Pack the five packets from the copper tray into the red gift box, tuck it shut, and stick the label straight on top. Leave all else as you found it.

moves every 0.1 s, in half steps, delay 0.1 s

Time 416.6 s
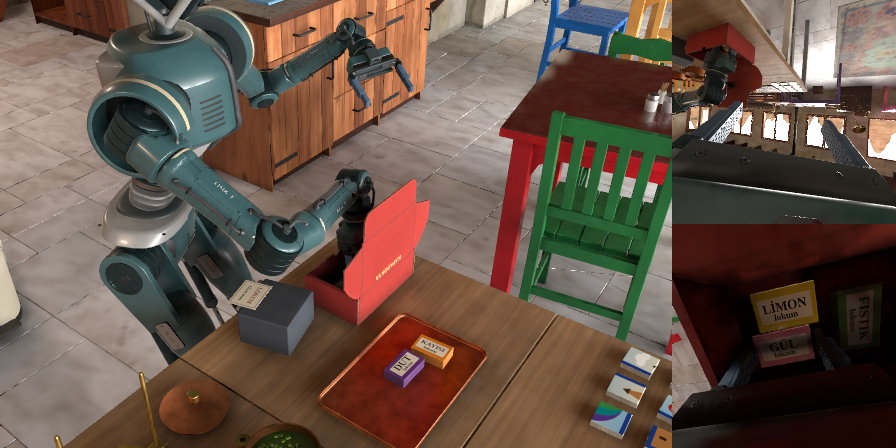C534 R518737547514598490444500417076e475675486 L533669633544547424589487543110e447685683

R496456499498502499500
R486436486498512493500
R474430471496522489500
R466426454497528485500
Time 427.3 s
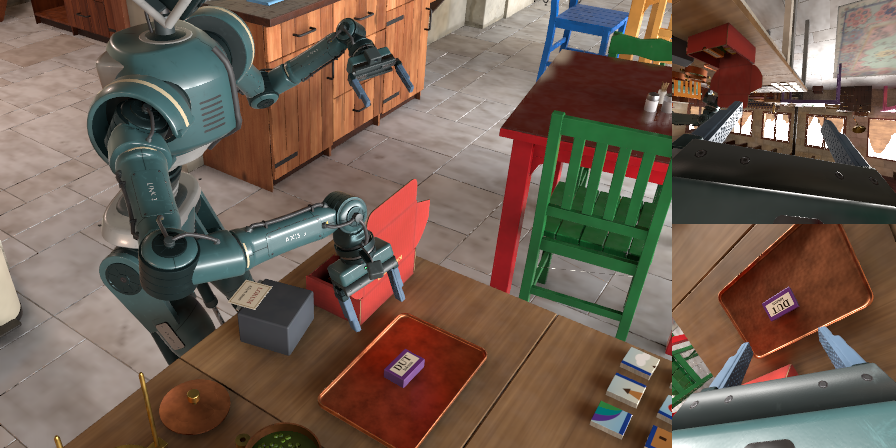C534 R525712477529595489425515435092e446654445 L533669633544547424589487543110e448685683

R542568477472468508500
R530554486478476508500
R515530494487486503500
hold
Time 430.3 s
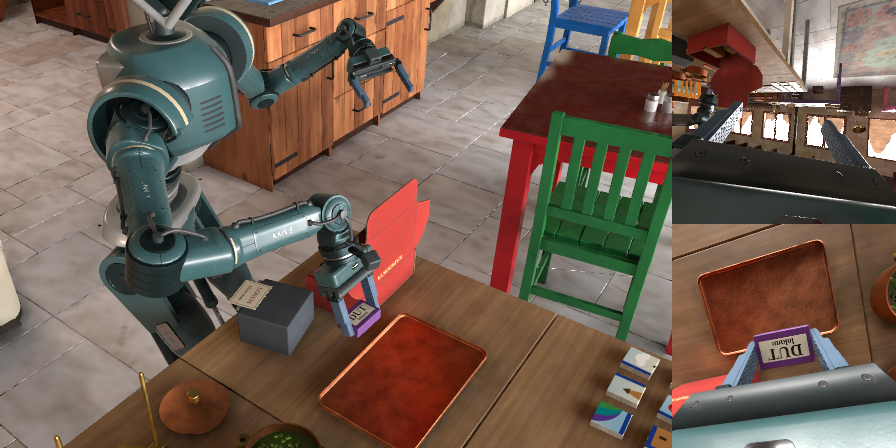C534 R512707474527594480441500419069e439650441 L533669633544547423589487543110e448685683

R411478561
R430490585
R462502603
R489512610499498502500
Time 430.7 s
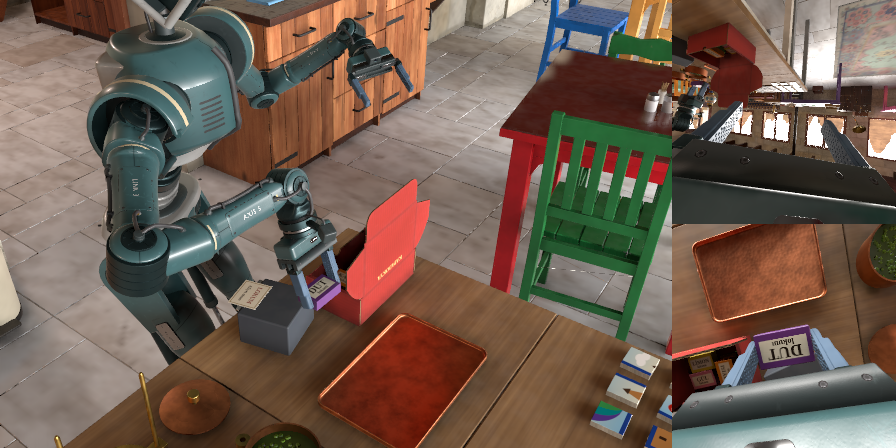C534 R495703488527594480441500419069e433648439 L533669633544547424589487543110e448685683

R514518612
R528522611e611548570
R539524607e603540577
R546526605
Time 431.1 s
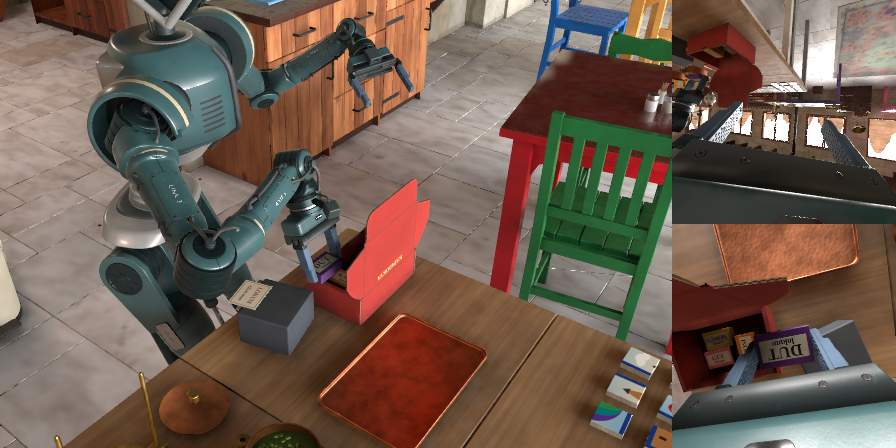C534 R498707511527594479441499419069e454658450 L533669633544548424589487543110e448685683

R553528603501498498500
R555528597
R556530593
R555532587
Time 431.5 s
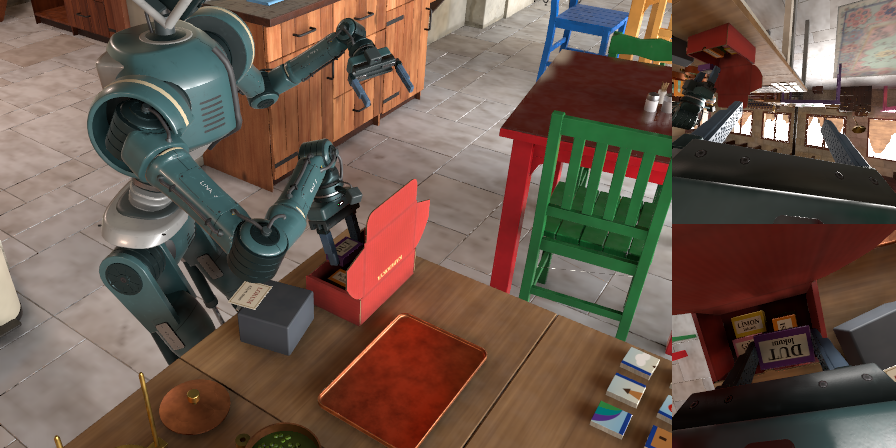C534 R510714534527594480442499419069e474666473 L533669633544548424589487543110e448685683

R551532570
R539528550
R521518525
hold
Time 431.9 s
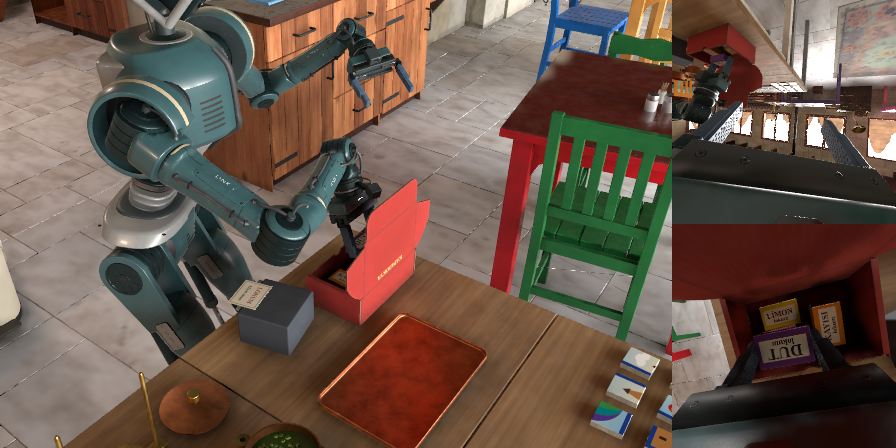C534 R518719545527594480442499419069e479668484 L533669633544547424589487543110e448685683

hold
hold
R504522501
R509546502500498500500
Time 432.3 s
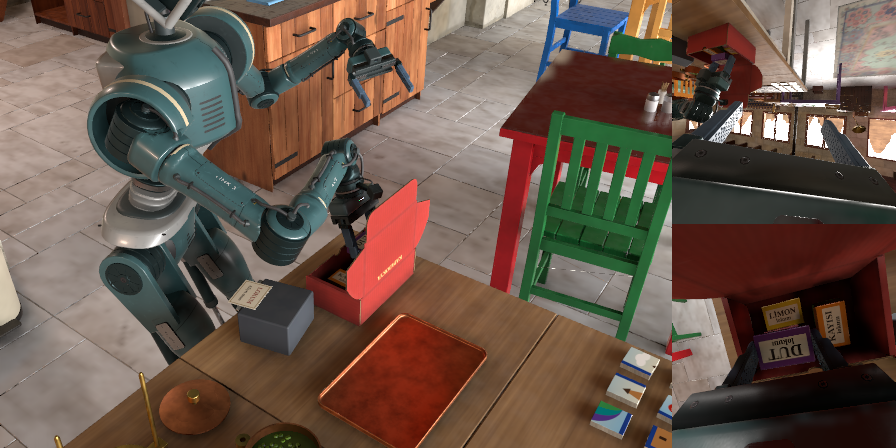C534 R519721545528594480442500418069e479669485 L533669633544547424589487543110e448685683

R510554500
R508544499501498498500
R506536499
R504530498500498500507
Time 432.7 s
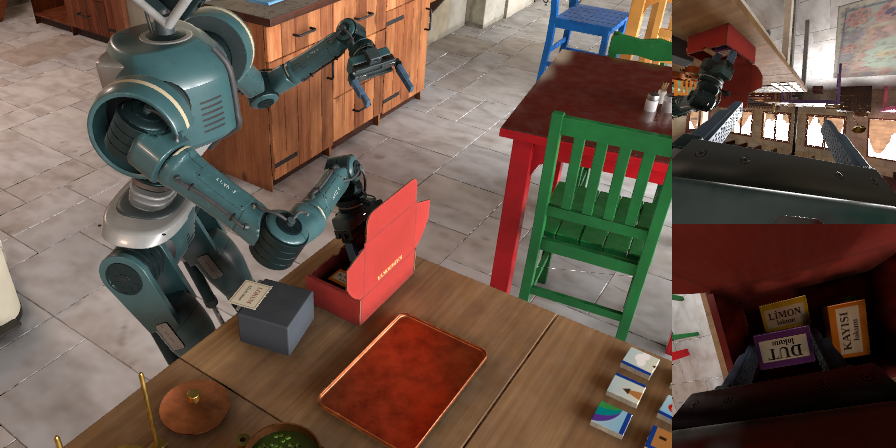C534 R520730545528594481443500418069e477673486 L533669633544547424589487543110e448685683

R501518498
R500506500500500500500
hold
hold
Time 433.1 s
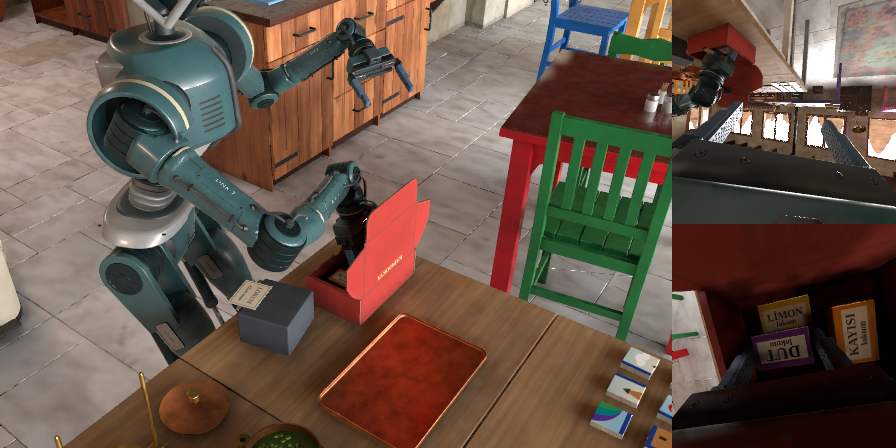C534 R521732545529594481444500417076e477673486 L533669633544547424589487543110e448685683

hold
hold
L503496497498500499500
L505488491493500496500e503500500
L507478485487502494500e503498500
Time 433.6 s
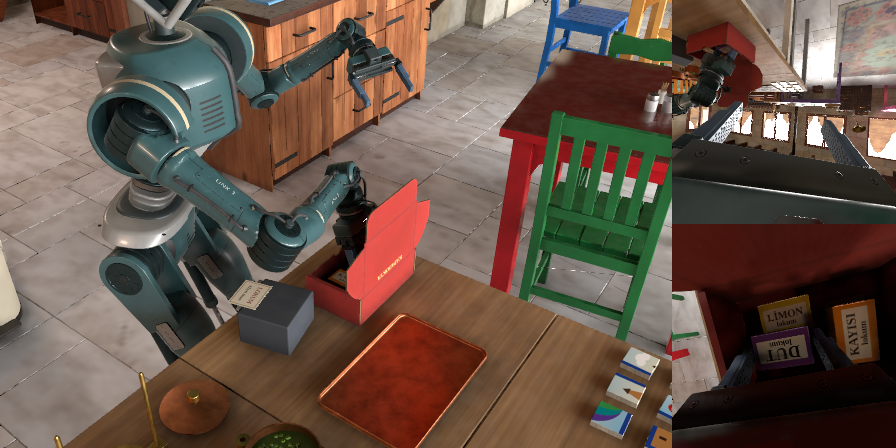C534 R521732545529594481444501417076e477673486 L533669633544546423589487543110e448686683

L509470479482502493500e503498500
L512460473476502491500e506498499
L513452472471502491500e507500498
L516442471466500490500e508500496
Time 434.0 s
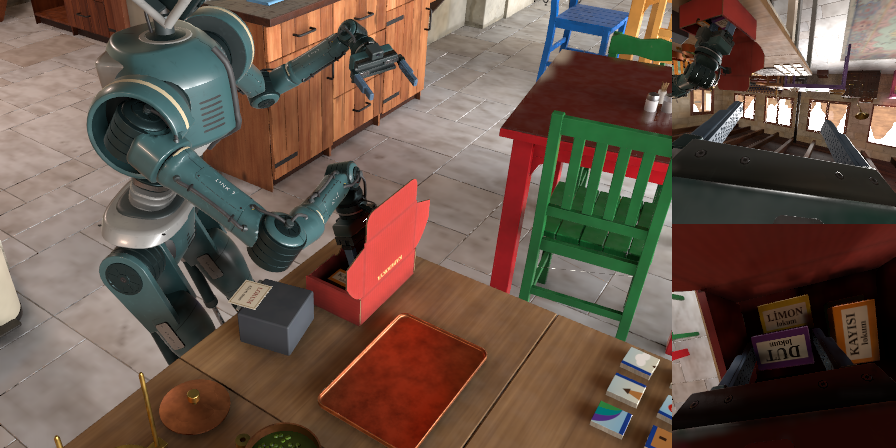C534 R521732545529594481444501417076e477673486 L535660627545530416589489544110e449685683

L517432473459500490500e508500496
L520424475454498490500e508502496
L523418485450496492500e511502496
L526414493445494494500e511500496
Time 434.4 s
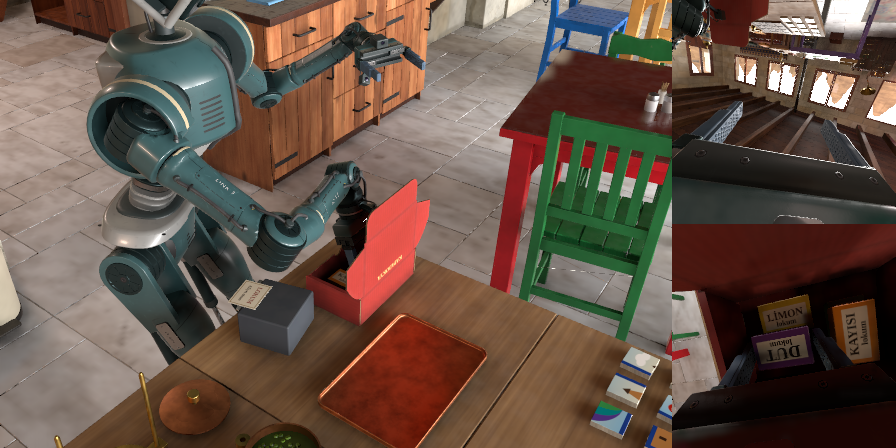C534 R521732545529594481444501417076e477673486 L539647623547504412588496547110e450685682

L530412504443490497500e511500496
L537416515439488502500e512500495
L544422528437486508500e514500496
L554436542435482513500e514500496
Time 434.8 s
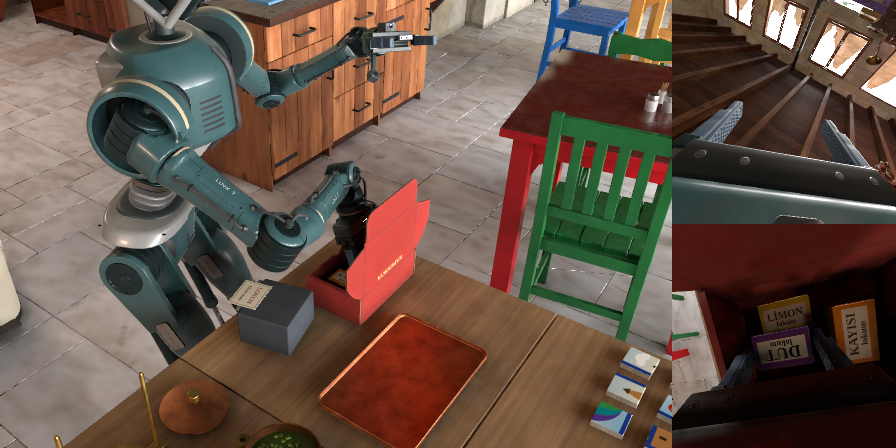C534 R521732545529594481444501417076e477673486 L546629624553468422585516551110e453685682

L562452554437480520500e512500495
L570474563436478528500e514500493
L576496568437476536500e515498494
L580526566440476544500
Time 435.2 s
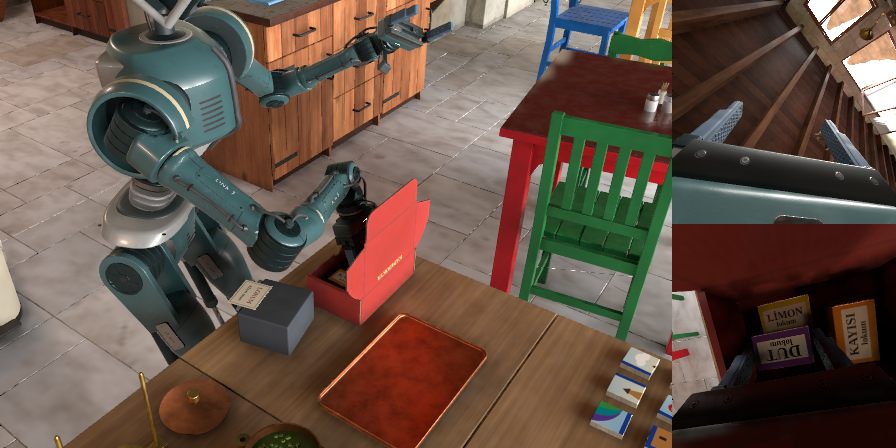C534 R521732545529594481444501417076e477673486 L561621637573448455569556546110e457684680

L581554559442476551500e515498494
L577582551447476558500e515498494
L569608539454480566500e515496494
L555628525460482571500e517496496
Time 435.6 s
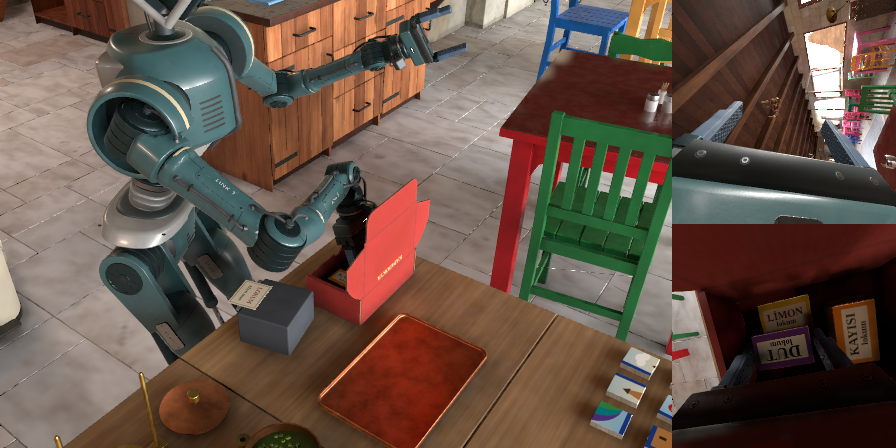C534 R521732545529594481444501417076e477673486 L575633647592466483538588528110e459684680

L538646508466486576500e517494496
L521654497469490578500e518492497
L508648494472492581500e523488498
L495638496471492582500e531480497
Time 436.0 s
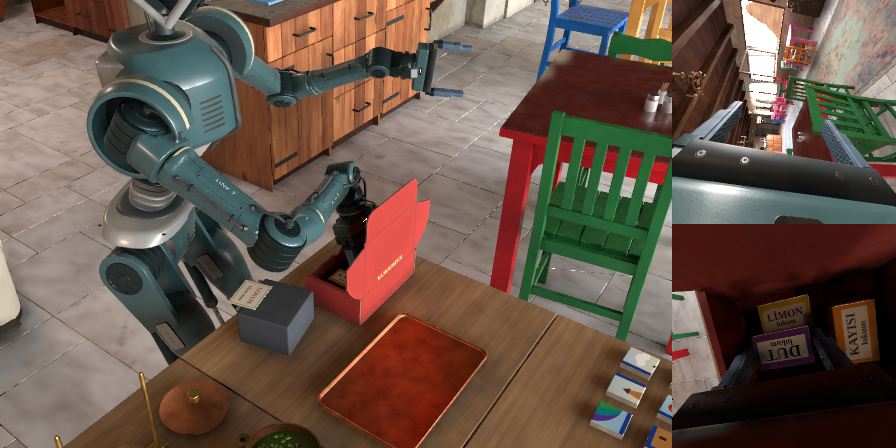C534 R521732545529594481444501417076e477673486 L581664648599516494484599506110e463683679

L484614497472494578500e534474500
L470596496473498576500
L458578488476502573500
L446558481478506570500
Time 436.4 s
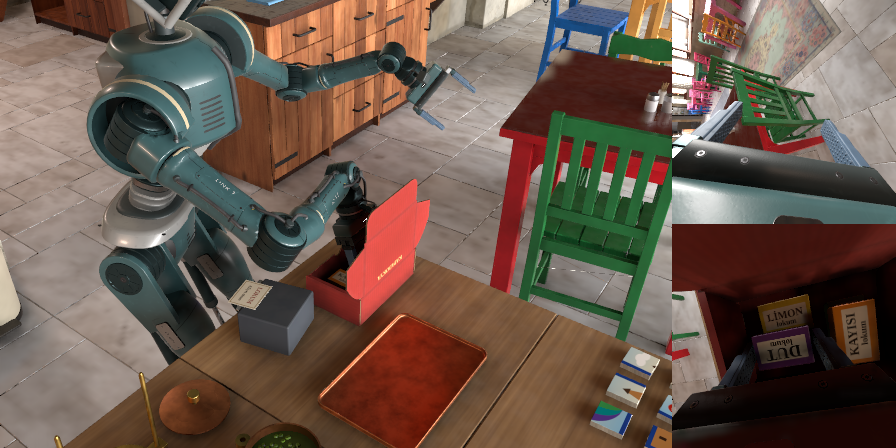C534 R521732545529594481444501417076e477673486 L577686647576564489435575487110e469678678

L438540478481510564500e530472499
L438522478480512559500e526468503
L443506481481514549500e522472502
L449494484480516543500e521476499
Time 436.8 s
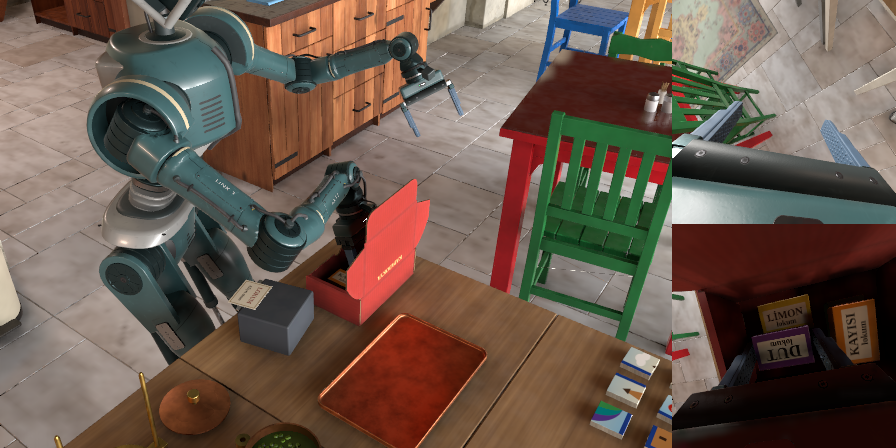C534 R521732545529594481444501417076e477673486 L565693643540588474409537484110e475673678

L455486486481518536500e518476500
L459480487483516530500e516480500
L464478491485514524500e511484499
L469478493486514520500e511486499
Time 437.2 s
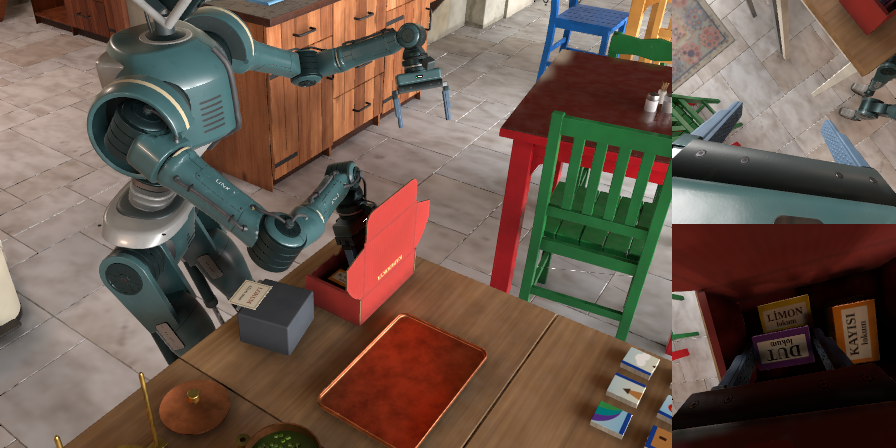C534 R521732545529594481444501417076e477673486 L555690640515590459401513492110e479668678

L475480495489512517500e508486499
L481484495491510514500e508488499
L487488497492506509500
L493494499496504505500
